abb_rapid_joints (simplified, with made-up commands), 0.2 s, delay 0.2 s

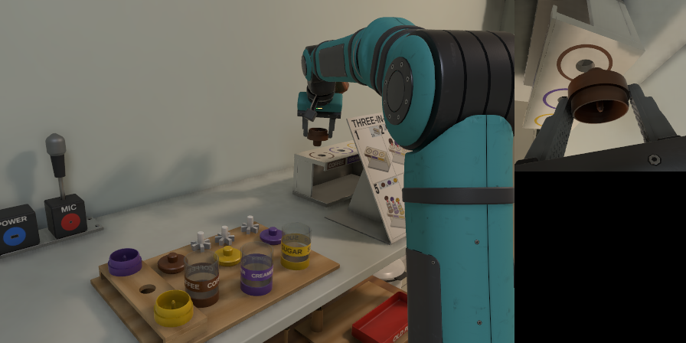R joints 51 14 81 -9 55 18, 574 -683 1016, 22 -48 -85, 91 40 1, 56. Camera 114 316 1249, 52 -79 -31, -83 -56 2
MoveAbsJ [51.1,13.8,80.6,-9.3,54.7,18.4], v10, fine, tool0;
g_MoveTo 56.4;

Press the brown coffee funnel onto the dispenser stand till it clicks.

MoveAbsJ [52.4,15.3,81.5,-9.4,51.9,17.9], v80, fine, tool0;
g_MoveTo 46.5;
